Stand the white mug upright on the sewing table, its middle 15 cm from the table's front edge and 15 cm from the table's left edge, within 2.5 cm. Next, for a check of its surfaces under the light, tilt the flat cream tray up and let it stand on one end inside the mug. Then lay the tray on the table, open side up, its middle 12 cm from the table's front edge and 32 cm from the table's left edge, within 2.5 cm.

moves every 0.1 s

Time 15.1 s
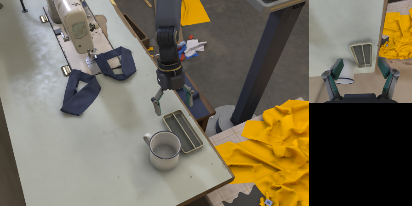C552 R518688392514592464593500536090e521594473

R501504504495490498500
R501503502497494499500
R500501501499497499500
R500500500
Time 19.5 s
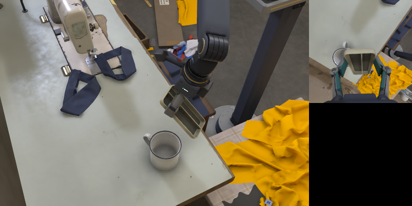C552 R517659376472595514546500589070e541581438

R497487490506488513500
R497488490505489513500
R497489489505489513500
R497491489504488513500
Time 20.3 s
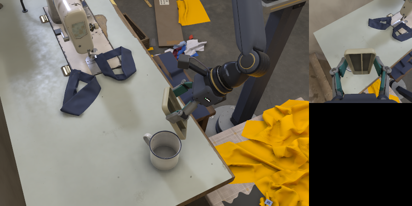C552 R514652367434574509514500599070e552578430

R497497489501489514500
R498498489501489513500
R498500489500488513500
R498501489499489513500
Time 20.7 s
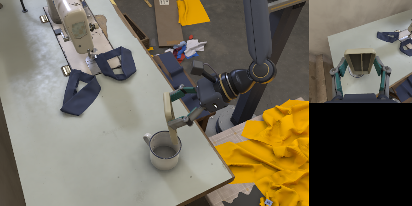C552 R513650362419559497496500600070e556577427

R498502490499490512500
R499502492499492509500
R499501495499494506500
R499501497499497504500
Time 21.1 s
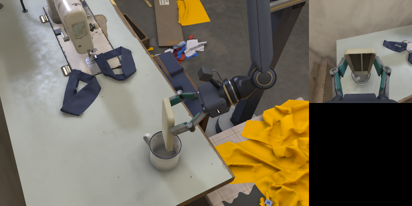C552 R512651358412545484482500598070e558578425

hold
hold
R500499500
hold
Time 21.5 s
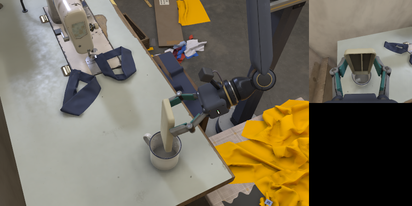C552 R512651358411543482480500598070e558579425

hold
hold
R500511501e496508499
R500523501
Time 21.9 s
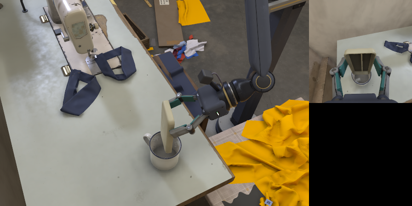C552 R512655358411543483481500598070e557580425

R500529500
R501533499
R500530500
R501527500
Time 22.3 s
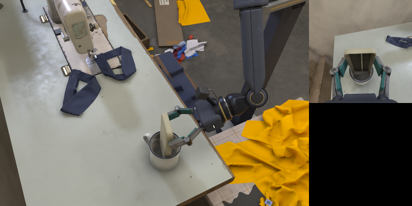C552 R512668358411543483481500598070e557590421

R500521500500499500500
R500515500e497513499
R501508500
hold
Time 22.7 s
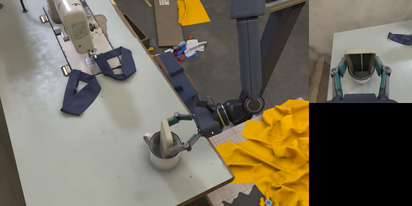C552 R512673358411543482480500598070e557595420

hold
hold
R500500500500500500520
hold
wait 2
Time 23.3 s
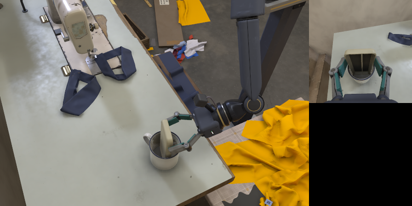C552 R512673358411543482480500598075e557595420

hold
hold
R501500501
R506497502
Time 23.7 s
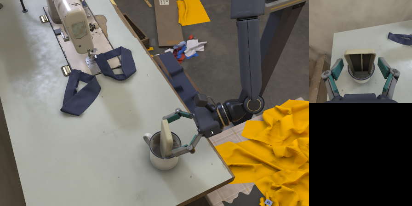C552 R513673358411543482480500598090e557595420

R513493502
R519491503
R520491504
R517492503
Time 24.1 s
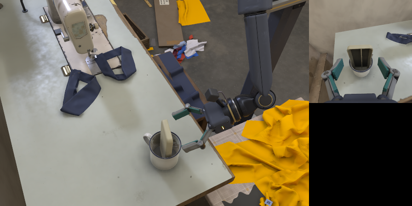C552 R519670359411543482480500598090e559590419

R512494502
hold
R501499500
hold
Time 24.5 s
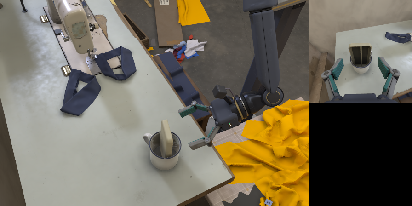C552 R523668360411543482480500598090e560589419

hold
hold
R493504499
R486507497
R482509496
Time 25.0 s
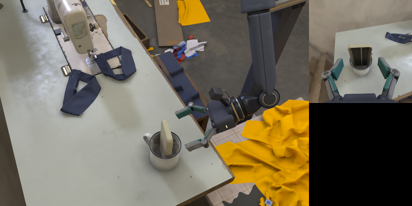C552 R520670360411543482480500598090e560590419

R482510496
R484508497
R488506498
R494502499
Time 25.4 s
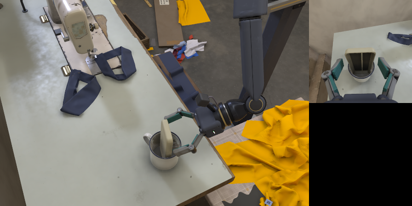C552 R513673358411543482480500598090e558595419

hold
R500500500
hold
R500500500500500501460
R500500500500500501460
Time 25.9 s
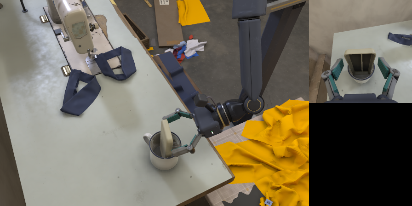C552 R512673358411542482480500598090e558595419

R500500500500500500460
hold
hold
R500500500500500500460
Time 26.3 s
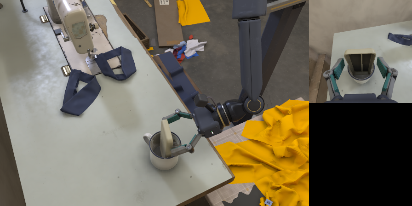C552 R512673358411542482480500598083e558595419

R500500500500500500460
R500500500500500500460
R500501500500500500490
R500501500500500500490e497503501
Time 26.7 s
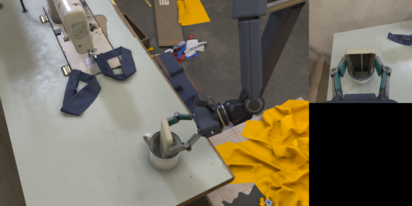C552 R512673358411542482480500598070e558595419

R500499500500500500490
R500489500
R500475500
R500462500
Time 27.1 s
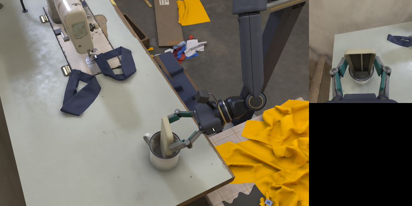C552 R513668358411542482480500598070e557591420

R500454500500501500500
R499453502500504498500e500469513
R499459505501507496500e499475513
R498474510501511493500
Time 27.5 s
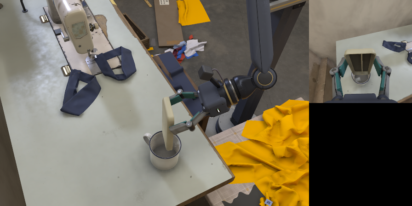C552 R512651359412544485483500599070e557577426

R498489512500514491500
R498496514500516490500
R498498514500516489500
R498500514499516489500
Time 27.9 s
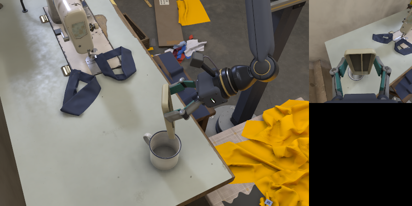C552 R511645365419559506508500600070e556576427

R499500513498516490500
R499501513498516490500
R499502514498516490500
R498502514497516490500
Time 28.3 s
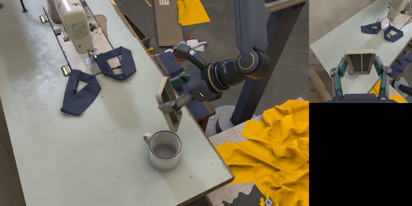C552 R511646371433571523532500595070e554579428

R499503513496516490500
R498504513495516491500e488508506
R498505513495516491500
R499506513494516491500
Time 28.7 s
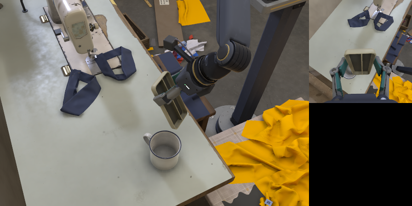C552 R510648377451582531554500584070e549581430

R499507512493516492500
R499507513493516492500
R499508513493516492500
R499509512492516493500
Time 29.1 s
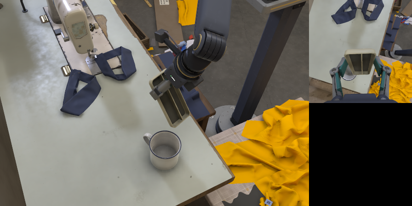C552 R510651383470590532573500568070e544582435

R499510512492516493500
R498510512491516494500
R498511512491516494500
R499512512490516495500
